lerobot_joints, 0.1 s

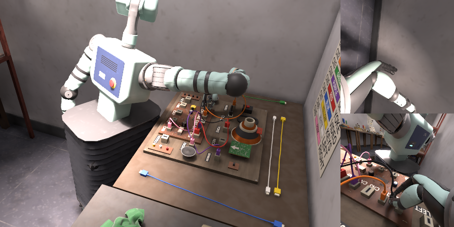R joints 84 94 -82 115 -79 111 68, 317 -319 868, -45 -21 -87, -47 88 2, 3, tips 14 29 105, 13 52 106, 6 37 54. L joints -29 14 -37 52 20 102 100, 53 303 536, 94 1 34, -27 -61 75, 81, tips 13 10 103, 18 -89 104, 3 -90 105. Torso joints 146. Base. Camera -593 -1050 1613, 56 61 -56, 76 -65 4
{"right_j1.pos": 83.8, "right_j2.pos": 93.9, "right_j3.pos": -82.1, "right_j4.pos": 114.9, "right_j5.pos": -79.1, "right_j6.pos": 110.6, "right_j7.pos": 68.1, "right_grip.pos": 4, "right_thumb_x.pos": 14.2, "right_thumb_y.pos": 28.7, "right_thumb_z.pos": 104.6, "right_index_x.pos": 13.2, "right_index_y.pos": 51.8, "right_index_z.pos": 106.4, "right_middle_x.pos": 5.5, "right_middle_y.pos": 37.1, "right_middle_z.pos": 53.8, "left_j1.pos": -29.1, "left_j2.pos": 14.0, "left_j3.pos": -36.9, "left_j4.pos": 51.6, "left_j5.pos": 20.0, "left_j6.pos": 102.5, "left_j7.pos": 99.6, "left_grip.pos": 100, "left_thumb_x.pos": 12.7, "left_thumb_y.pos": 10.4, "left_thumb_z.pos": 103.3, "left_index_x.pos": 17.8, "left_index_y.pos": -89.1, "left_index_z.pos": 104.2, "left_middle_x.pos": 3.4, "left_middle_y.pos": -89.6, "left_middle_z.pos": 105.2, "t1.pos": 145.9, "forward.pos": 0.0, "left.pos": 0.0, "turn_left.pos": 0.0}

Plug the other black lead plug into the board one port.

{"right_j1.pos": 83.1, "right_j2.pos": 94.3, "right_j3.pos": -81.7, "right_j4.pos": 115.4, "right_j5.pos": -78.7, "right_j6.pos": 108.3, "right_j7.pos": 68.0, "right_grip.pos": 0, "right_thumb_x.pos": 14.8, "right_thumb_y.pos": 36.3, "right_thumb_z.pos": 102.4, "right_index_x.pos": 14.3, "right_index_y.pos": 43.9, "right_index_z.pos": 104.1, "right_middle_x.pos": 5.5, "right_middle_y.pos": 37.1, "right_middle_z.pos": 53.8, "left_j1.pos": -29.1, "left_j2.pos": 13.9, "left_j3.pos": -37.0, "left_j4.pos": 51.5, "left_j5.pos": 19.9, "left_j6.pos": 102.6, "left_j7.pos": 99.6, "left_grip.pos": 100, "left_thumb_x.pos": 12.7, "left_thumb_y.pos": 10.2, "left_thumb_z.pos": 103.3, "left_index_x.pos": 17.8, "left_index_y.pos": -89.0, "left_index_z.pos": 104.3, "left_middle_x.pos": 3.4, "left_middle_y.pos": -89.4, "left_middle_z.pos": 105.3, "t1.pos": 146.0, "forward.pos": 0.1, "left.pos": 0.0, "turn_left.pos": 0.0}
